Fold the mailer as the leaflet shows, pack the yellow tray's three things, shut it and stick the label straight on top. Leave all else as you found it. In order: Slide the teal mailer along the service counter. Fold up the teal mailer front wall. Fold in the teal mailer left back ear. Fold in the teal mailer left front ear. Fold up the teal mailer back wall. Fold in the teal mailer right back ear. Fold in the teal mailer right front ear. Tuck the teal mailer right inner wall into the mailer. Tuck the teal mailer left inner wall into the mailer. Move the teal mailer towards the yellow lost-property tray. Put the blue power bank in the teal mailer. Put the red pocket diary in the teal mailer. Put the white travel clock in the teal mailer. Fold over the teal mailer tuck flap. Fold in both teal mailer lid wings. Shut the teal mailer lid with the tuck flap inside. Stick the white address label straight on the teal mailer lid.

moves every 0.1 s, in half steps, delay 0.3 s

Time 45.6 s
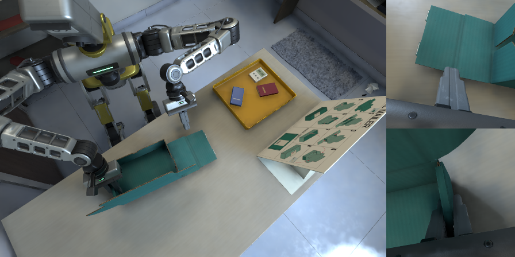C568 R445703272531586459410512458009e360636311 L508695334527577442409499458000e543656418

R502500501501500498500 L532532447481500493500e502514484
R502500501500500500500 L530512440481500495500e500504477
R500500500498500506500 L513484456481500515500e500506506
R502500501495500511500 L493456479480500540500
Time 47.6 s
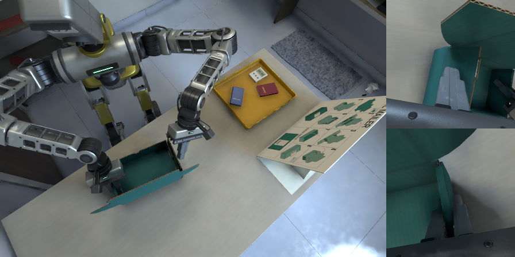C568 R445703272521586454409500458009e367633312 L500681300485579441419456462000e537648397

L480522490501500496534
L478526490502500494500
L478528490504500493500
L480532490505500491500
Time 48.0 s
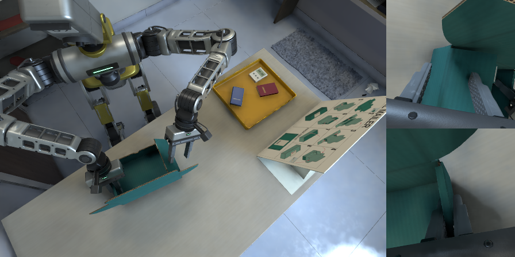C568 R445703272522586455410501457009e366633312 L497684298487580441418458461074e536648395

L482534491506500487500
L485534494508500486500
L491534495510500480500
L495534496511500476490
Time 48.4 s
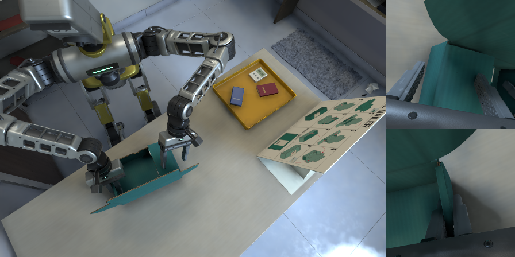C568 R445703272521586454410500457009e367633312 L493690296493582444416465460074e534647389

L498532499511500476500e472480467
L503530503513500475483
L507526504513500475500
L512526503513500477490
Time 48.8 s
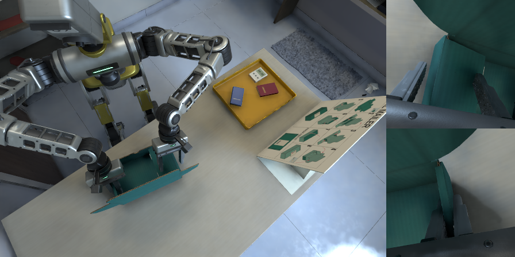C568 R445703272521586454410500457009e367633312 L492696296504586450412480458064e530645384

L513522506511500476500
L515518506510500478494
L513516506510500480500
L510514503509500484472
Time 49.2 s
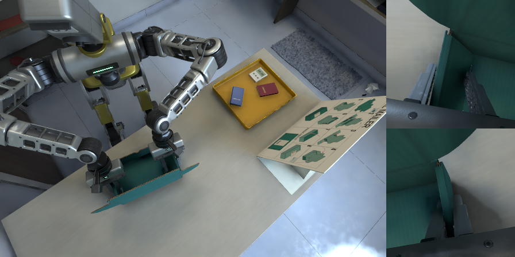C568 R446703272522586455410500457009e367633312 L494701297522588458410502457042e524641377

L506510502507498491500
L506510502503498497500
L504510501498498508500
L502508501493498517500
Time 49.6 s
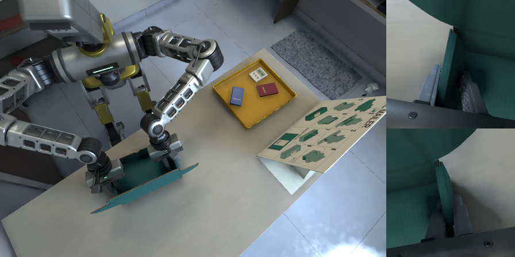C568 R445703272522586455410500457009e367633312 L495703297530587461410511457027e521640375

L500508500497498512500
hold
hold
L498520499502500501500
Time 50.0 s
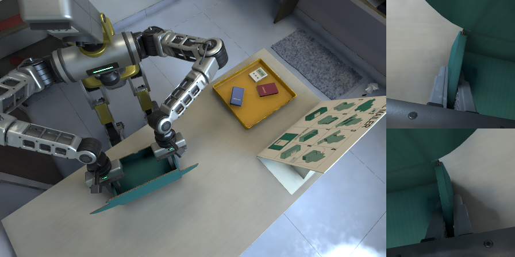C568 R445703272521586454410499457009e367633312 L495703297520588457410499457010e526643379

L498532499
L498546499
L498554499
L498552501
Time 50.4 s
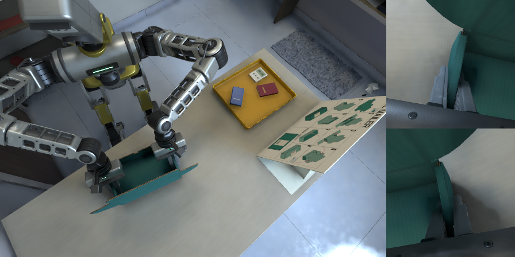C568 R445703272521586454410500457009e367633312 L495703297521588457410500457010e526643378

hold
hold
hold
R504476507 L498506499501500502495e494494498
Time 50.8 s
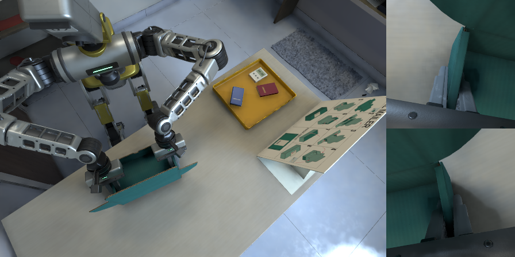C568 R445703272521586454410500457009e367633312 L495705297521587456410500457010e526644378

R503454518 L499478502502500501495
R505456535501504498500 L504462514498504499495
R507476550501506496500 L511468528499508498500
R507494535501504496500 L507484519499506498500
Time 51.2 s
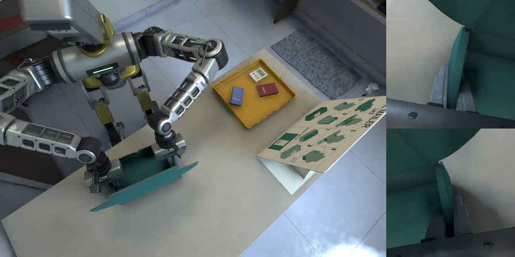C568 R444700273519587454409498458009e366632313 L495703298520588457409499458009e526643379

L501494504
L498498499
hold
R503498503 B499500501
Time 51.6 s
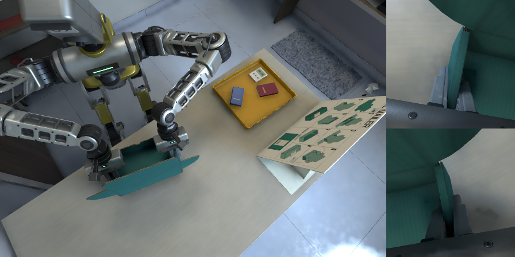C568 R445697279519586453407500463009e366629315 L497699302519587455408500462009e529641384

B499500509
B500500523
R505500504 L501498498 B500500538
R505500504 L502498499 B500500551
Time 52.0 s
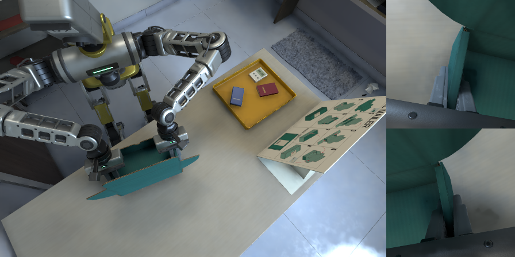C568 R445697279519586453408500462009e366628315 L497699302519588455408500461009e529641384

B500500561
Re503494505 L500498500 B500500568
R503500503 B500500569
B500500566
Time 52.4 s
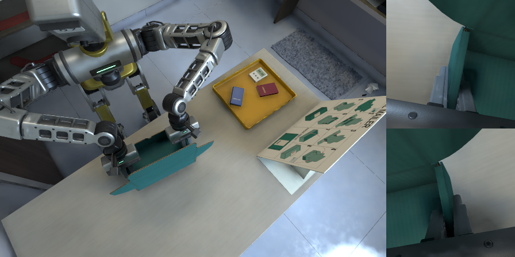C568 R465697286526586456414500448009e382628309 L512699316526587459415500448009e531641403

B500500560
B500500550
B500500537
B500500521
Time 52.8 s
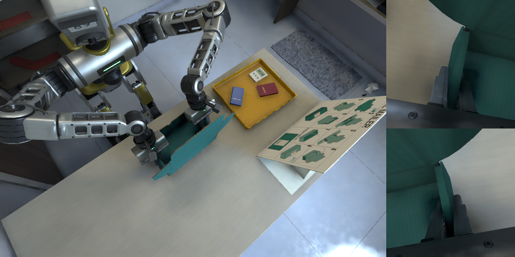C568 R486697297534586462425500434009e398628306 L528699336533587464426500433009e530641421

R499498502 L497498495
R498498501
R499500502
hold
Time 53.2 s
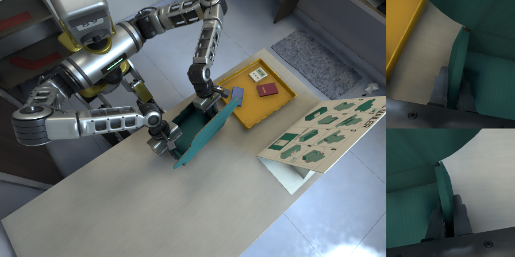C568 R497697305537586465432500427009e410628305 L534699347536587467433500426009e528641435

hold
R501512502500498500500 L499512502500500500500
R503526505 L499524504
R503528505 L499528502
R501524504500498500500 L500522500499500502515
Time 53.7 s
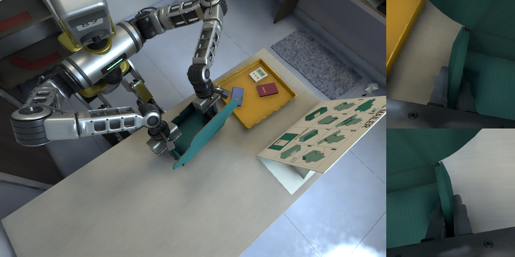C568 R496697304537586465432500427009e410628305 L534699347536587467432500426009e528641435

R501514502 L498512499
L500504500
hold
L500492500
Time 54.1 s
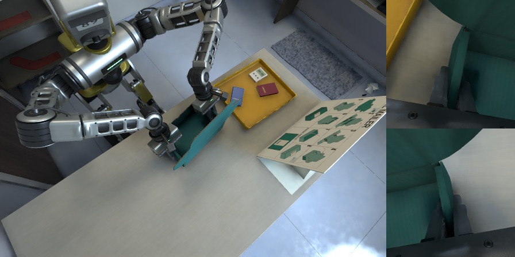C568 R496702305537586466432500426009e412629304 L534704347536588468432500426021e529644435

L494448507
L490404514
L497394526504510501500
L513412541509522505500e491480547
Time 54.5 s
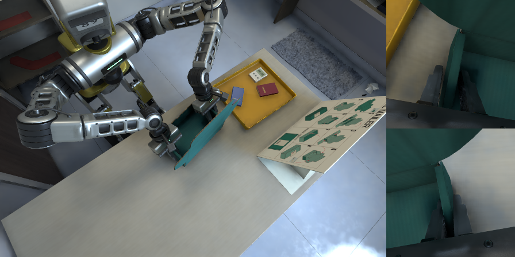C568 R497703305537586466433500426009e412630304 L533703347535588468433500426024e528642436

L541452568518540511500
L564488589527558516540
L580514593527572516540e520560555
L582522584520580510532e516558538
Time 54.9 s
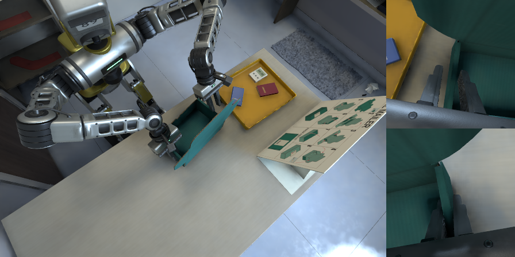C568 R497703305537586466433500426009e412630304 L534684353531589467427501432024e527638442

L583532567513584504500e511544520
L579538550506586500500e510532503
L558532531501566498500
L525516513500530500500
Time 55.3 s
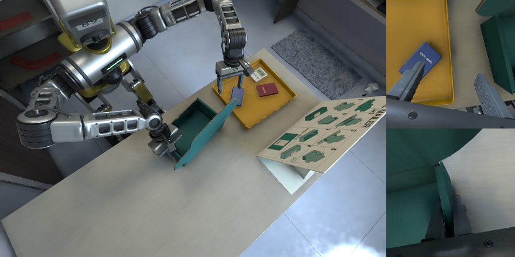C568 R497703305537586466433500426009e412630304 L552685374504597475401500484074e530651455

hold
L498498499501500498500
hold
L500500500
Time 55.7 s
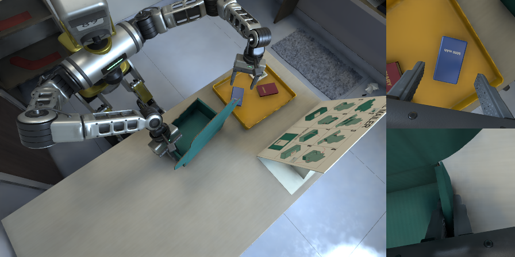C568 R497703305537586466433500426009e412630304 L561690380494597476402499521074e531654455

hold
hold
R501500498 L502500499
hold
L501500498
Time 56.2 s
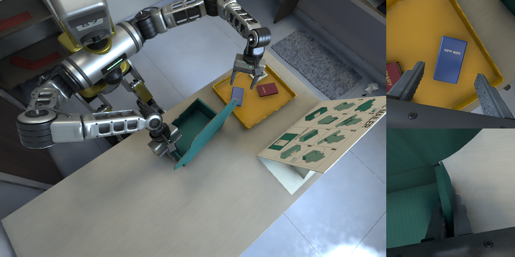C568 R497703305537586466433500426009e412630304 L561690380495597476402500521074e531654455

hold
hold
L498536493500502500500
L498568487
L498566491
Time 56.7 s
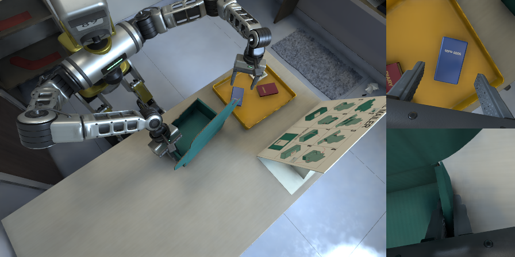C568 R497703305537586466433500426009e412630304 L562690379495597476402500521074e531654454

L499546498
L500540500
L500538500
L500522500
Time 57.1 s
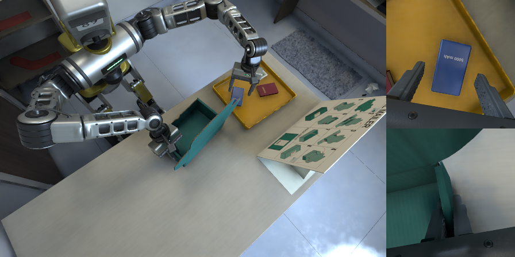C568 R497703305537586466433500426009e412630304 L561702378494597477402500522074e532658455

L500508500
hold
hold
L500498500500500500494
